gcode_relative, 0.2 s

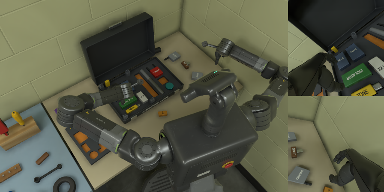R 502 -399 145, -1 0 -100, 77 -64 0, 44, tips 15 17 124, 24 76 125, 7 76 125, -10 40 66, -21 39 59. L 487 201 83, 1 0 -100, -96 -27 -1, 69, tips 15 -5 124, 24 -89 126, 6 -89 125, -10 -40 66, -21 -39 60. Base. Camera -319 355 1268, 53 -20 -82, -35 -94 0

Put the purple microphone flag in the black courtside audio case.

T1 G91 G1 X-0.1 Y0.4 Z0.2 A0.0 B0.0 C0.0 S43.4
T2 G91 G1 X10.5 Y54.4 Z0.3 A-0.5 B-0.1 C1.6 S70.1
